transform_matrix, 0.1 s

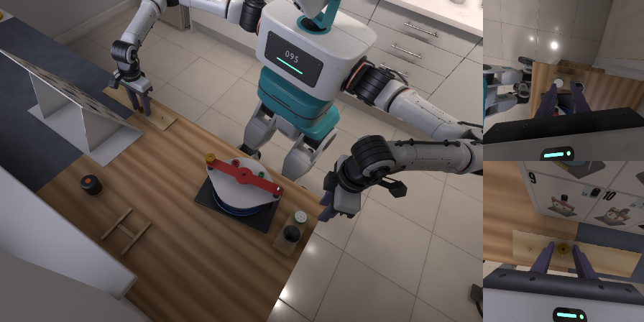R 470 -409 821, 0 0 -100, 20 -98 0, 48. L 410 350 997, 0 0 -100, 88 47 0, 34. Base. Camera 795 337 1647, -44 -31 -84, -68 73 8
right matrix: 0.980 0.199 0.002 0.470 0.199 -0.980 -0.003 -0.409 0.002 0.003 -1.000 0.821; gripper: 0.048
left matrix: -0.472 0.882 -0.002 0.410 0.882 0.472 0.001 0.350 0.002 -0.002 -1.000 0.997; gripper: 0.034
base: 0.000 0.000 0.000

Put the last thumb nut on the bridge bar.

right matrix: 0.980 0.198 0.002 0.470 0.198 -0.980 -0.002 -0.409 0.002 0.003 -1.000 0.821; gripper: 0.000
